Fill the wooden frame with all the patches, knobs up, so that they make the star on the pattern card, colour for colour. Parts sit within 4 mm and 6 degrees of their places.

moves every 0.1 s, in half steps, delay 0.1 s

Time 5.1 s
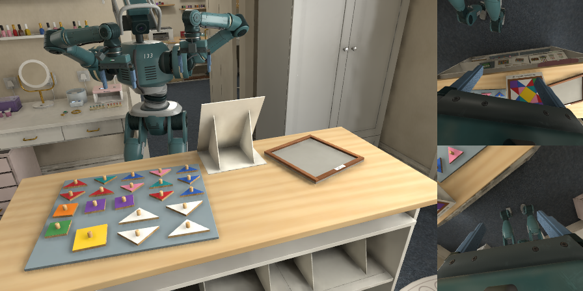C527 R397583552501600500400501507110e328540581 L472576583501600500600499493110e522536637

hold
R500496500 L500496500
R500484500e500484500 L500484500e500484500
R500468500e500468500 L500470500e500468500
R500456500e500456500 L500456500e500456500
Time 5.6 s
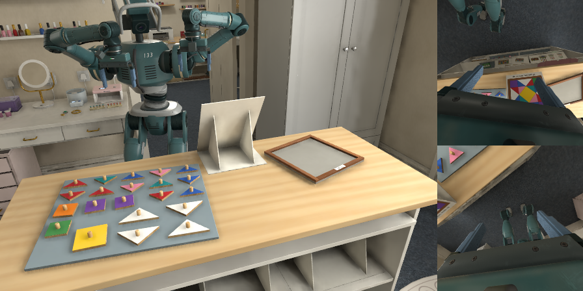C527 R397581552501600500400501507110e329539581 L472574583501600500600499493110e521535637

R500448500e501452502 L500446500e498452501
R500446500e501452502 L500446500e498452501
R500452500e500456500 L500454500e500454500
R500458500e500458500 L500458500e500456500
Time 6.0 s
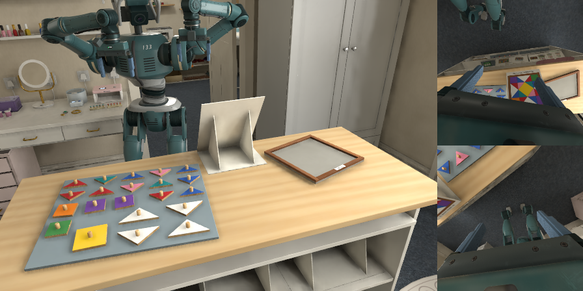C527 R397570552501600500400501507110e329530581 L472563583501600500600499493110e521525637

R500458500e500456500 L500458500e500456500
R500456500e500456500 L500454500e500456500
R500458500e500458500 L500458500e500458500
R500458500e500458500 L500458500e500458500
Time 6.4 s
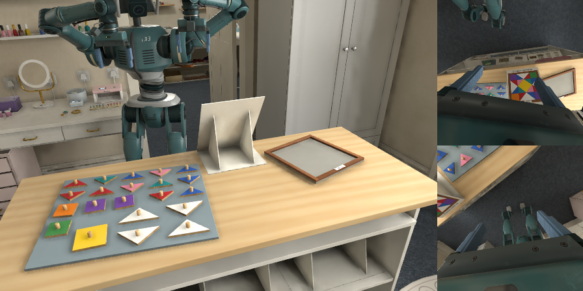C527 R397561552501600500400501507110e329520581 L472554583501600500600499493110e521516637

R500462500e500458500 L500462500e502460499
R500472500e496462497 L500472500e504464498
R500488500 L500488500
hold
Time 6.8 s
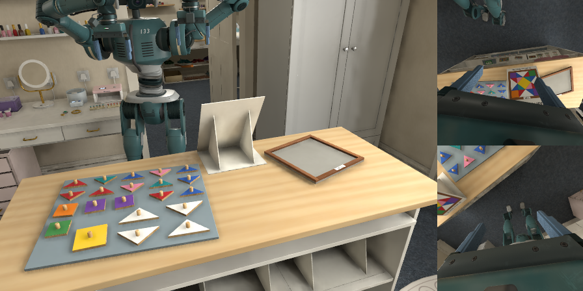C527 R397554552501600500400501507110e329512581 L472547583501600500600499493110e521508637

hold
hold
hold
R500498500
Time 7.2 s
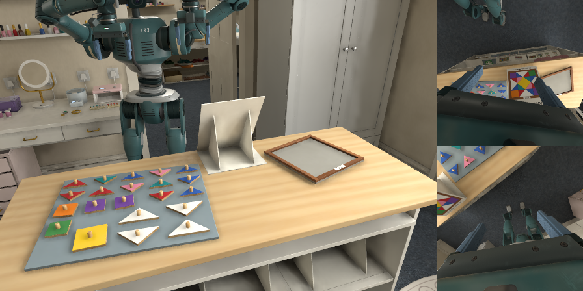C527 R397555552501600500400501507110e328511581 L472547583501600500600499493110e522507637

L502500499500498500500
L504500498499494503500
L507500496498488505500
L511500495497482508500
L515500490496476509500e511516512
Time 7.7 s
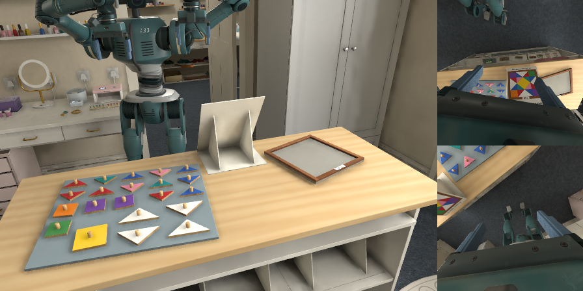C527 R397554552501600500400501507110e328511581 L473547583500600500600500496110e522508637

L519502488497470511500e511518517
L522504486497466515500e515528517
L523506484497460520500e519540515
L524508481497454521500e520544512
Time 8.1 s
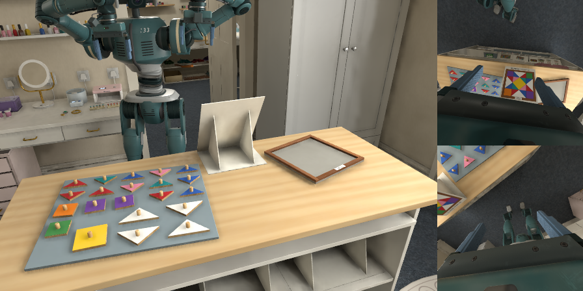C527 R397554552501600500400501507110e328511581 L477548580491599496598510517110e525513640

L525512478500452522500e519546511
L523514475502450526500
L521518471506448529500
L517522467508446529500e518560495
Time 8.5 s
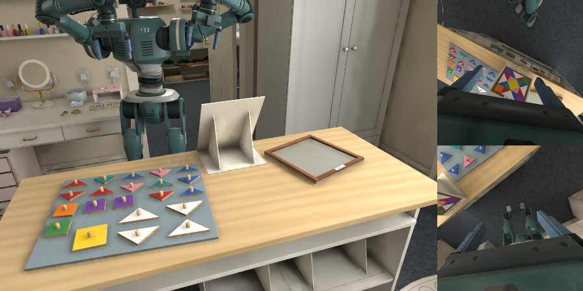C527 R397554552501600500400501507110e328511581 L482550576476597490584526549110e529523642

L510526463511448530500e515562486
L501528459514448531500e513564478
L494530454517450529500e510558470
L484530452519452528500e506554459
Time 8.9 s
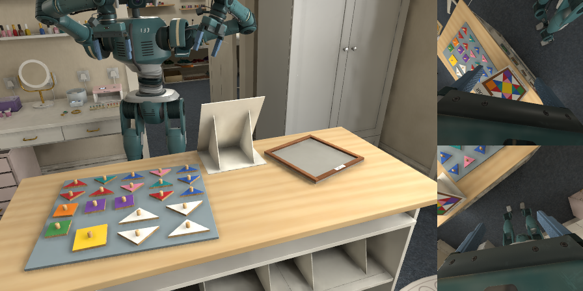C527 R397554552501600500400501507110e328511581 L484555568460590485552536578110e533536640

L476530449523454527500
L467528445526456525500e496546444
Re500496500 L460528444529460521500e493534438
L451522444527462518500e490522436
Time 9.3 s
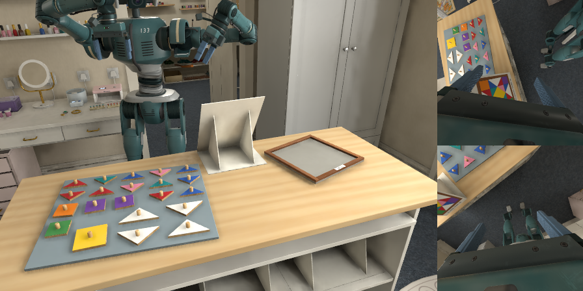C527 R397554552501600500400501507110e328511581 L480560559449585483520531593110e533547630

Re501500502 L443518441530460514500e484512429
L442518444530462507500e481502427
L445514449526466502500e479492432
Re500498500 L447510453524466499500e475480438
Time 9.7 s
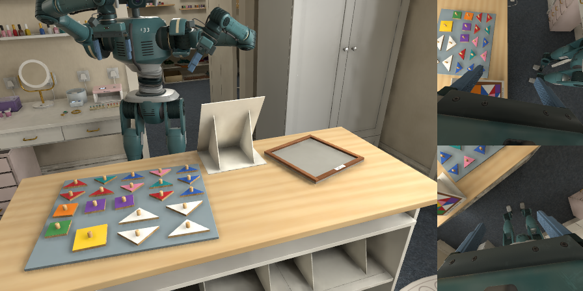C527 R397554552501600500400501507110e328511581 L469565546444582486488508599110e530550616

Re501500502 L450506456522466495500e474470444
L454502458519466493500e471462447
L462500461515466490500e472460454
L470498464513466486500e474460462
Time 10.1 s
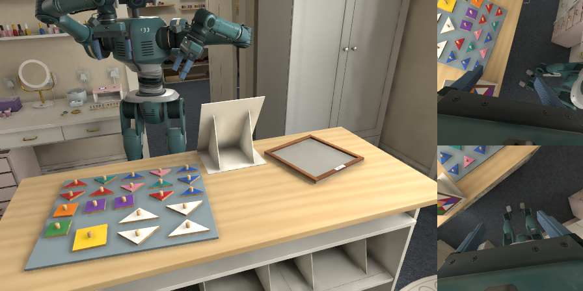C527 R397554552501600500400501507110e329511581 L459567537449585487467494594110e524544603

Re498504496 L476496467509466487500e471454465
L484494468506466486500e473452473
L491490469504468487500e474452480
L495490473503472487500e476454483
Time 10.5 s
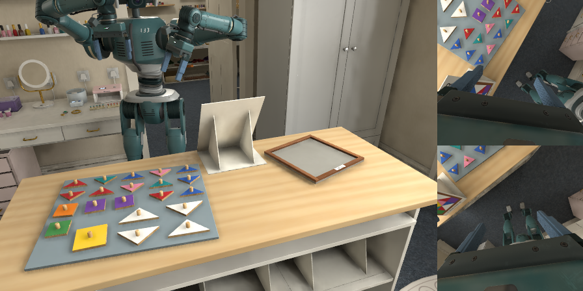C527 R397554552501600500400501507110e328511581 L453566529462591483442491581110e518535596

L499490476500474487500e478460489
L503488479499476489500e482468491
L504488482498480492500e485470497
L504490487496484493500e488474499
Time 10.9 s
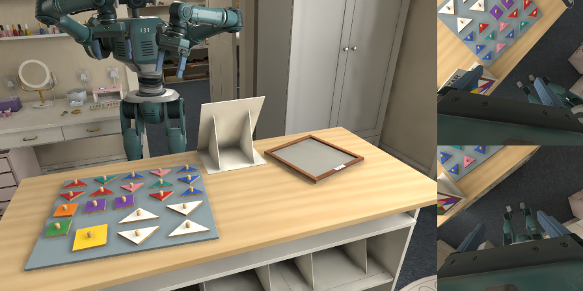C527 R397554552501600500400501507110e328511581 L453564524474594478426496567110e513526593

L504492491497488495500e491480500
L504496494498492496500
hold
hold
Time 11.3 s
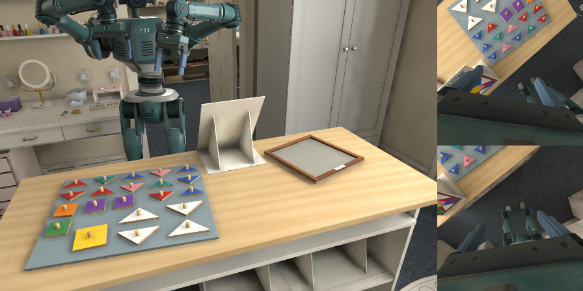C527 R397554552501600500400501507110e328511581 L454562522480595474420500560110e512522593

hold
B502502496
B509507487
B518514474
B528520460
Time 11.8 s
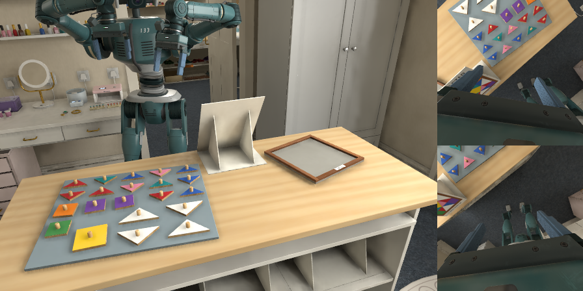C527 R396554551501600500400501508110e328511581 L452562520480594474421500561110e512522590

B536525449
B542529441
B545531436
B547532434
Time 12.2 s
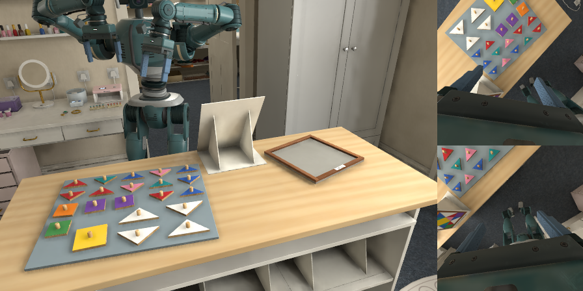C527 R390554538501600500402501522110e327511576 L442562499477595477430500571110e510522561

B546532434
B544531437
B539527444
B533522454
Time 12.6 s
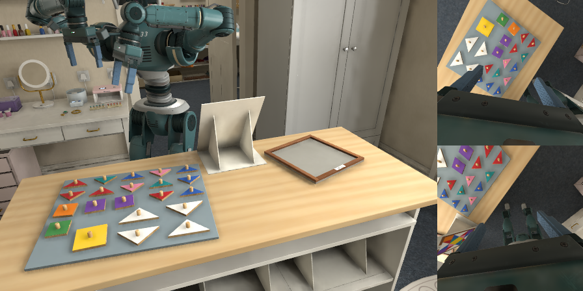C527 R379554521501600500408501540110e324511571 L422562473473595482445500583110e501522521

L499498503500500500500 B524517464
B516512476
hold
hold
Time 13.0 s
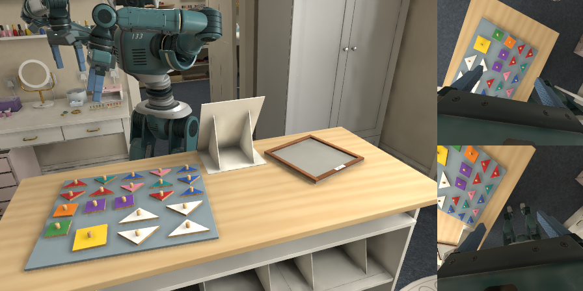C527 R371555512501600500413501550110e322511568 L409562460471595486454500589110e492522499

hold
hold
hold
hold
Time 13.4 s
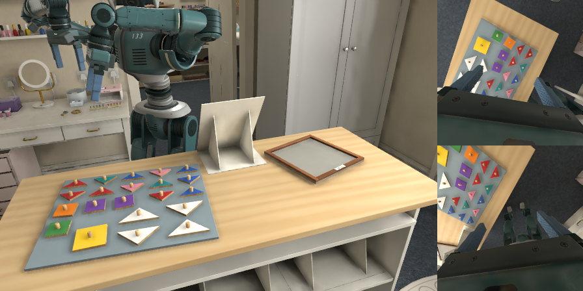C527 R371554513501600500414501550110e322511568 L409562460471595485455500589110e492522498

hold
hold
L487526493500494500460
L476556483500486500460
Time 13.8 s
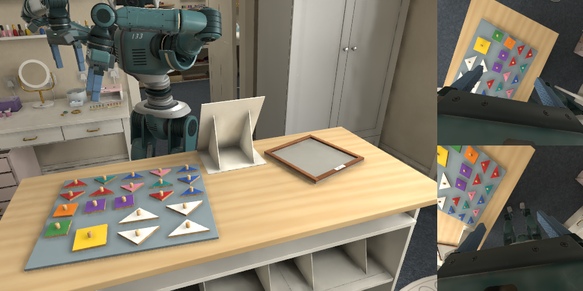C527 R371554512501600500414501550110e322511568 L409562460471595485455500589110e492522498

L466582477500480500460
L460594474500476500460
L455600474500476500460
L454598472498476501460e444522479
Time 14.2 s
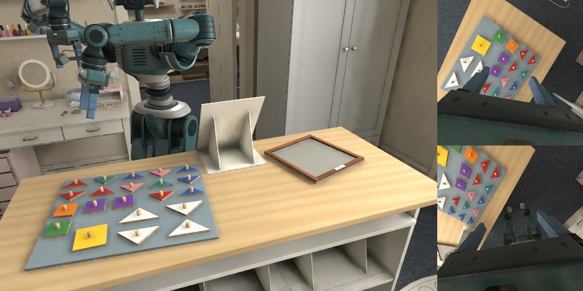C527 R371554512500600500414501550110e322511568 L402577455474595482443500582081e485526495

L456602471498476501460e441524481
L456602471498474501466
L457602473497474504500
L455600474497476504500
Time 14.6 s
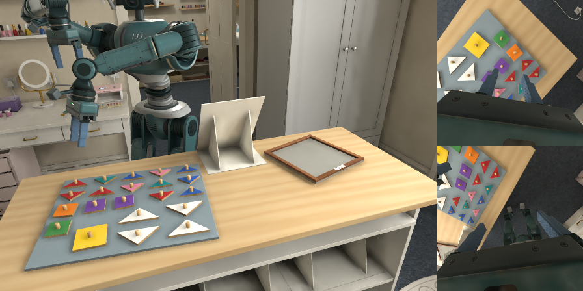C527 R371554512500600500414501550110e322511568 L393598449477595477429500571045e473532490

L457600473497476504500
L456600471495476503500
L457600473495476503500
L458598474495476503500
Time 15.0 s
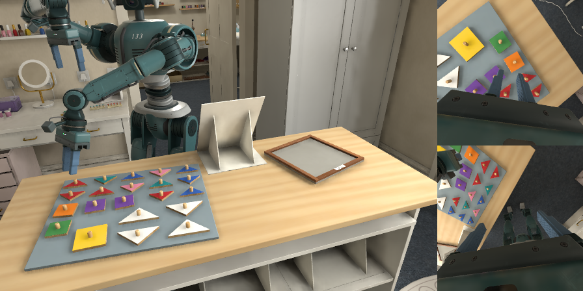C527 R371554512500600500414501550110e322511568 L385616444479594473419500559029e459542488

L466582477495480503500
L476558483495486503500
L487530491496492502500
hold
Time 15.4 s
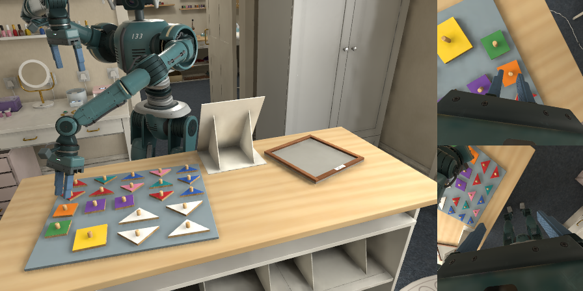C527 R371554512501600500414501550110e322511568 L376636439483593466411500545029e446554490

hold
hold
L499512498500490500500
L497526499500482500500
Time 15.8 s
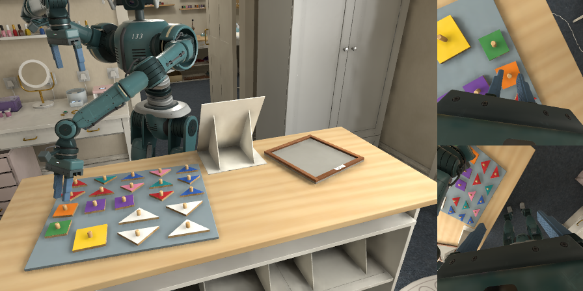C527 R371554512501600500414501550110e322511568 L376637439483592465410500544029e445555490

L496534502500478500500
L496530502500478500500
L498526501500486500500
L498520501500494500471
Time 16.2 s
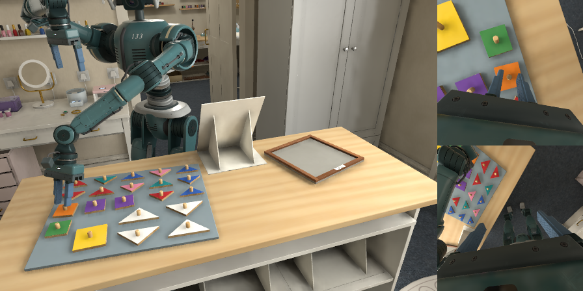C527 R371554512501600500414501550110e322511568 L375642438487592464405500533029e440559492

hold
hold
hold
L500492500
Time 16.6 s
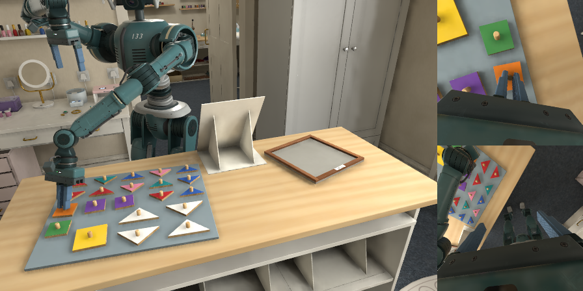C527 R371554512501600500414501550110e322511568 L375646439489592463404500528011e438561493

L500470500e506472495
L500450500
L500460500
L500484500
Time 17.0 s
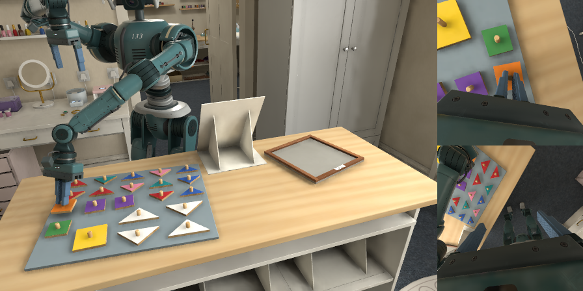C527 R371554512501600500414501550110e322511568 L375640439489592463404500528011e440556492

hold
hold
hold
hold
L529496490
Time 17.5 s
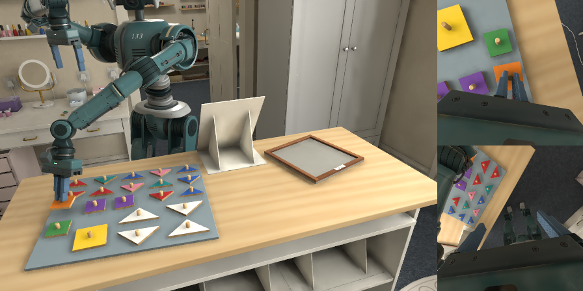C527 R371554512501600500414501550110e322511568 L375638439489592463404500528011e440555491

L561492478
L589486468
L602486466500502500500
L608486465500504500500
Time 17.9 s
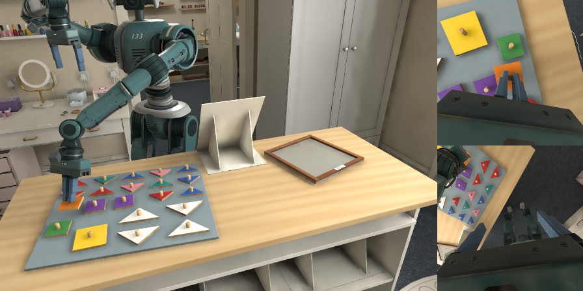C527 R371554512501600500414501550110e322511568 L385637435489592463404500528011e449553489

L611488466
L610488469500504500500
L612488472500504500500e586486506
L611488475500504500500e581488510
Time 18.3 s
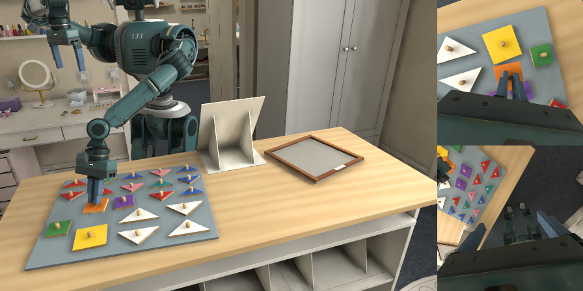C527 R371554512501600500414501550110e322511568 L408634428488592463405500531011e469550488

Re501498502 L612490477500504500500e580490515
L613490478500506500500
L615490479500506500500
L613490485502506499500
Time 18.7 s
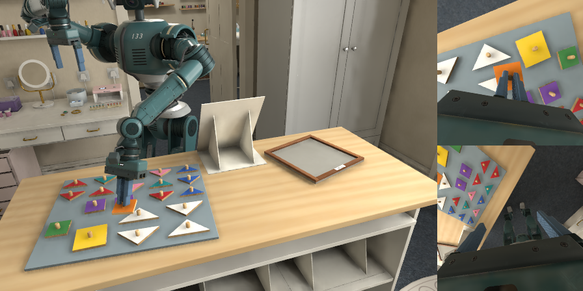C527 R371554512501600500414501550110e322511568 L429632424487592463406500534011e486547491

L614492487501504497500
L615490488499506498500
L615490493
L614490495500504500500
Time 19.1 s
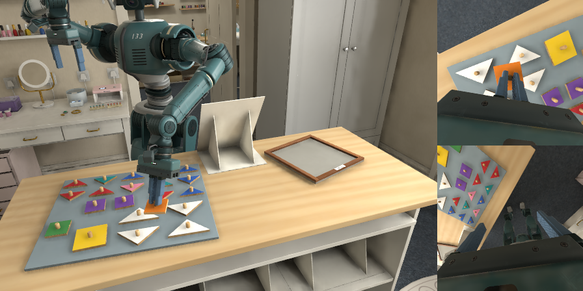C527 R371554512501600500414501550110e322511568 L455630420485592464408500538011e500548497

L615492497500504500500
L615490502500506500500
L617490505
L615490509501504497500
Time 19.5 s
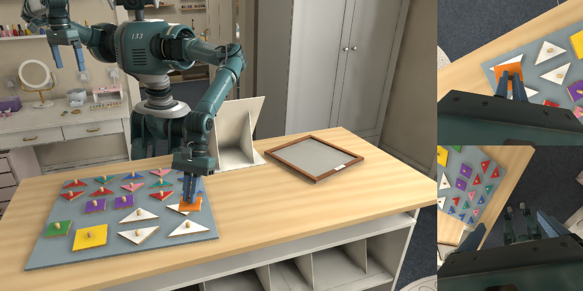C527 R371554512501600500414501550110e322511568 L479628420483592465409499542011e512550505

L616490512
L613488519
L615490522
L615490527500498500500
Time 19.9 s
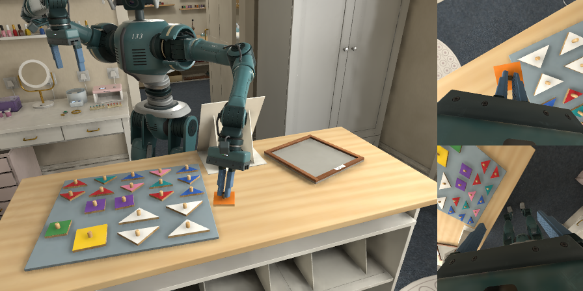C527 R371554512501600500414501550110e322511568 L503626423483592465410500543011e519550512

L610490531500496500500
L609490537500494500500
L609490541500492500500
L604490546500492500500
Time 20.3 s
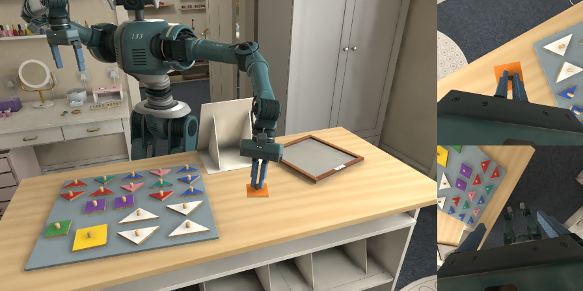C527 R371554512501600500414501550110e322511568 L526624429484592465409500541011e525551519

L604492555501490497500
L601494561501486497500
L596496565500482500500e525504550
L593502572500480500500e525508554
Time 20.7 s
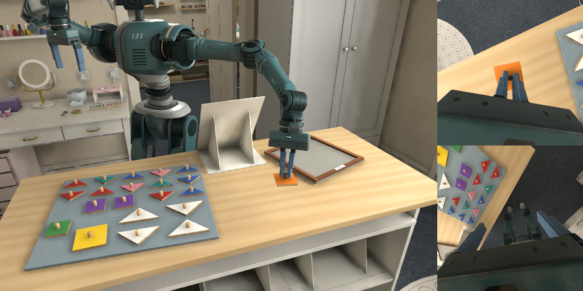C527 R371554512501600500414501550110e322511568 L545622438486592464407500536011e531550528

L587506577500478500500e526508561
L580510583500476500500
L576516587500472500500
L570522592500470500500
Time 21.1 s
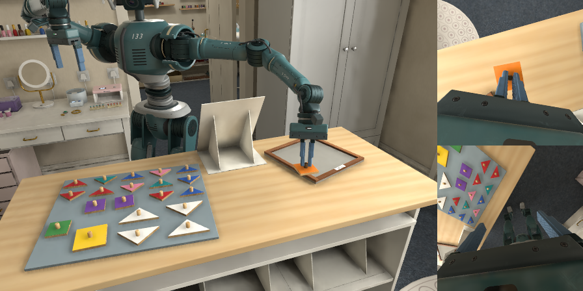C527 R371554512501600500414501550110e322511568 L566623456492592462402500519011e536551540

L562528594500470500500
L555538595500468500500e512506568
L547544593500468500500
L534540575500474500500
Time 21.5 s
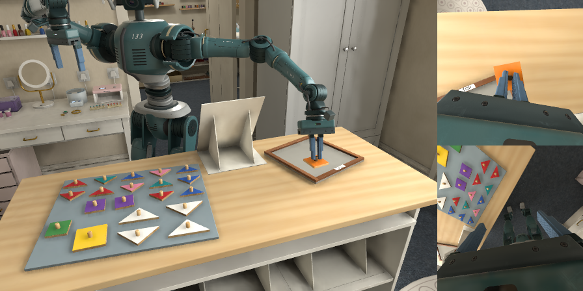C527 R371554512501600500414501550110e322511568 L579629475501592461400500497011e540551554

L522532556500482500500
L510518529
L505506509500496500500
hold
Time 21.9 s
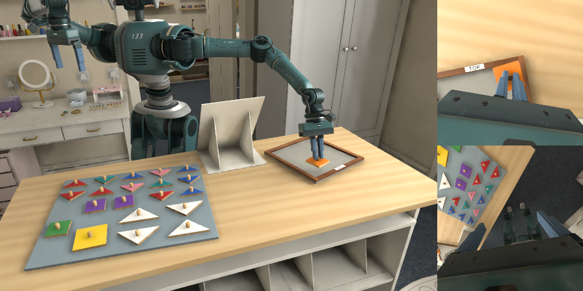C527 R371554512501600500414501550110e322511568 L584636487506592462401499483010e540552562

L500500500
L498504501500502500500
L495524498501510502500
L490544494499518503500
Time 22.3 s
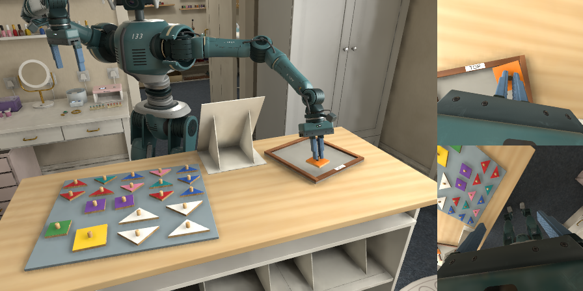C527 R371554512501600500414501550110e322511568 L584636487506592462402500483011e540552562

L490544494499514503500
L496532497
L499516498
L500508496
